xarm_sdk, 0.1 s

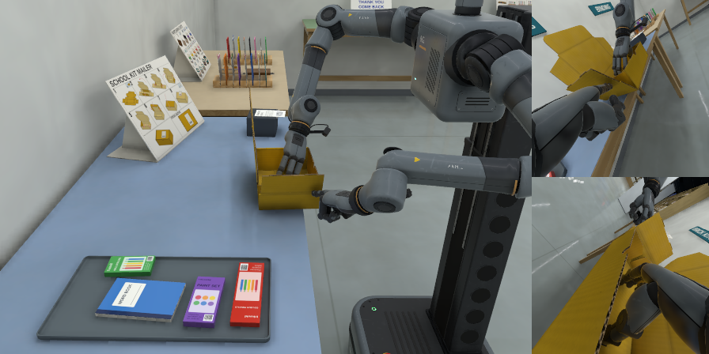R 496 -2 870, 38 4 -92, 2 100 5, 93, tips 18 -7 123, 28 97 125, 6 107 125, -18 107 121. L 392 280 881, 17 -20 -97, -60 76 -26, 0, tips 36 -81 84, 33 -143 97, 6 -40 65, -13 -38 60. Base. Camera 547 1212 1470, 1 -90 -44, -100 -1 0
right.set_servo_cartesian([496.2, -2.0, 869.8, 176.9, 22.3, 177.9])
right.set_gripper_position(821)
right.move_thumb(18.1, -7.3, 122.7)
right.move_index(28.2, 97.0, 125.0)
right.move_middle(5.6, 106.9, 124.8)
right.move_ring(-17.9, 106.5, 121.4)
left.set_servo_cartesian([392.2, 279.9, 881.0, -164.9, 0.3, -141.4])
left.set_gripper_position(0)
left.move_thumb(36.4, -80.7, 83.6)
left.move_index(33.3, -142.8, 96.9)
left.move_middle(5.6, -40.1, 64.5)
left.move_ring(-13.0, -37.7, 59.5)
base.move(0.0, 0.0, 0.0)

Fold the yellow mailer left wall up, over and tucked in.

right.set_servo_cartesian([493.6, -4.3, 861.8, 177.0, 21.9, 178.0])
right.set_gripper_position(833)
right.move_thumb(22.4, -8.2, 122.7)
right.move_index(28.1, 97.6, 125.7)
right.move_middle(5.6, 107.1, 124.7)
right.move_ring(-17.9, 106.5, 121.5)
left.set_servo_cartesian([401.1, 275.0, 903.5, -164.7, -0.2, -143.6])
left.move_thumb(36.4, -80.8, 83.5)
left.move_index(33.2, -145.7, 92.6)
left.move_middle(5.6, -39.7, 64.8)
left.move_ring(-12.8, -37.8, 59.6)
base.move(-0.1, -0.1, 0.0)
